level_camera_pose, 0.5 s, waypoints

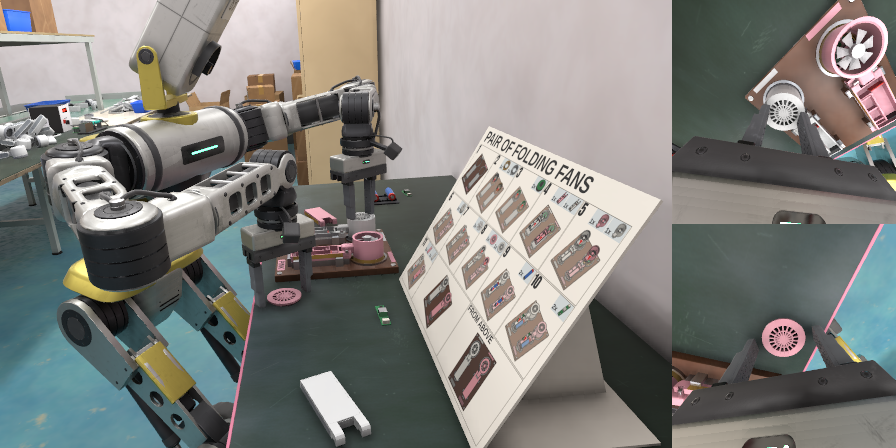R -109 389 781, -1 100 0, -83 0 -56, 76. L 33 330 1017, 0 100 0, -79 0 -61, 40. Base. Camera 1155, -2 33 94, 100 5 0
R473597445499600500417500444076 L508583504500600500421500439040 B500500500

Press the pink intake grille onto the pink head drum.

R473597445500600500417500444050 L508582504500600500421500439040
